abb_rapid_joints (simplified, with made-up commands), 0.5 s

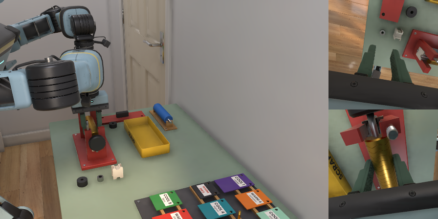R joints 126 10 -101 102 -85 79 -14, 425 24 886, 0 0 -100, -96 -27 0, 35. L joints 133 61 -92 129 101 -94 84, 394 254 973, 0 0 -100, 26 -96 0, 28. Torso joints 381. Base. Camera 563 -938 1381, 9 91 -41, 100 -10 0
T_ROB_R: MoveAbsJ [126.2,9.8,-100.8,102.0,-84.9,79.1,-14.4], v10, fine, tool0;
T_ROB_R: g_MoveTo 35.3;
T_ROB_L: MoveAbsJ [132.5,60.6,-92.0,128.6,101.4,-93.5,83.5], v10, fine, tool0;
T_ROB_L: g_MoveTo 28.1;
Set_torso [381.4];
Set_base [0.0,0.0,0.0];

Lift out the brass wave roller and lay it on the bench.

T_ROB_R: MoveAbsJ [131.1,10.2,-97.4,101.8,-79.2,82.5,-15.3], v100, fine, tool0;
T_ROB_R: g_MoveTo 24.1;
T_ROB_L: MoveAbsJ [132.5,60.7,-91.9,128.8,101.4,-93.5,83.6], v10, fine, tool0;
